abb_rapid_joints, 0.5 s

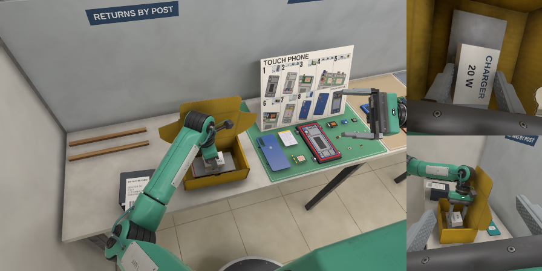R joints -2 32 17 131 -73 68 -69, 445 -229 1159, 36 93 -7, 85 -30 43, 110. L joints 37 24 -45 96 -123 98 -44, 554 103 876, -8 -25 -96, -100 5 7, 53. Torso joints 720. Base. Camera 133 290 1642, 56 -19 -81, -27 -96 4
T_ROB_R: MoveAbsJ [-1.6,32.5,17.2,130.9,-73.1,68.0,-68.8], vmax, fine, tool0;
T_ROB_R: g_MoveTo 110.0;
T_ROB_L: MoveAbsJ [37.1,24.3,-45.1,96.0,-123.2,98.0,-44.5], vmax, fine, tool0;
T_ROB_L: g_MoveTo 53.2;
Set_torso [719.8];
Set_base [0.0,0.0,0.0];

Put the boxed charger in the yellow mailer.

T_ROB_L: MoveAbsJ [36.6,24.4,-45.5,95.4,-123.7,96.9,-45.0], vmax, fine, tool0;
T_ROB_L: g_MoveTo 50.8;
Set_base [0.0,0.1,0.0];
